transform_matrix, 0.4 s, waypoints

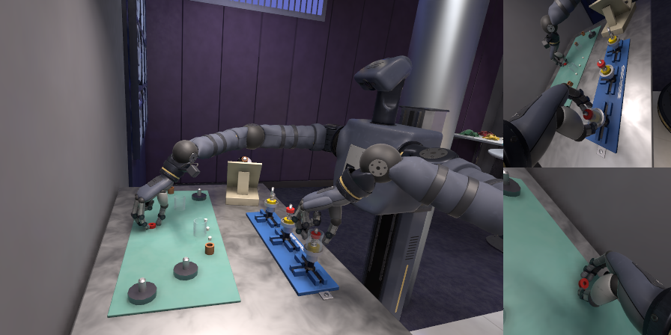R 758 -56 881, 0 0 -100, 97 26 0, 20, tips 15 28 124, 24 63 125, 6 63 125, -10 40 66, -22 39 59. L 415 244 963, 0 0 -100, -61 79 0, 30, tips 15 -24 124, 24 -69 125, 6 -69 124, -10 -43 56, -22 -42 51. Base. Camera 777 749 1281, -35 -90 -27, -94 34 8
right matrix: -0.260 0.966 0.000 0.758 0.966 0.260 0.004 -0.056 0.004 0.001 -1.000 0.881; gripper: 0.020; thumb: 0.015 0.028 0.124; index: 0.024 0.063 0.125; middle: 0.006 0.063 0.125; ring: -0.010 0.040 0.066; little: -0.022 0.039 0.059
left matrix: -0.795 -0.607 0.003 0.415 -0.607 0.795 -0.002 0.244 -0.001 -0.003 -1.000 0.963; gripper: 0.030; thumb: 0.015 -0.024 0.124; index: 0.024 -0.069 0.125; middle: 0.006 -0.069 0.124; ring: -0.010 -0.043 0.056; little: -0.022 -0.042 0.051
base: 0.000 0.000 0.000

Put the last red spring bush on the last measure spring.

right matrix: -0.262 0.965 -0.001 0.759 0.965 0.262 0.004 -0.056 0.004 0.000 -1.000 0.879; gripper: 0.001; thumb: 0.016 0.038 0.122; index: 0.023 0.058 0.124; middle: 0.007 0.059 0.123; ring: -0.010 0.040 0.061; little: -0.020 0.039 0.055
left matrix: -0.795 -0.607 0.001 0.416 -0.607 0.795 -0.002 0.244 0.000 -0.002 -1.000 0.964; gripper: 0.035; thumb: 0.015 -0.021 0.124; index: 0.024 -0.072 0.125; middle: 0.006 -0.072 0.125; ring: -0.011 -0.043 0.056
